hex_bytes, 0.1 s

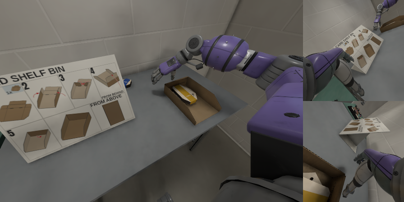R 68 331 485, -14 93 34, -94 -2 -33, 96, tips 15 -11 123, 21 105 124, 4 105 125, -13 105 122. L -468 255 -29, 7 94 34, -17 34 -92, 96, tips 15 10 123, 21 -102 125, 4 -104 125, -13 -104 121. Base. Head -34 46. Camera 1289, 0 72 70, 100 0 0

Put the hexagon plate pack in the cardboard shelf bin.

7608F984E81C807867000800800800800800800800800800800800800800800800800800800000800800800800800800800800800800800800800800800800800
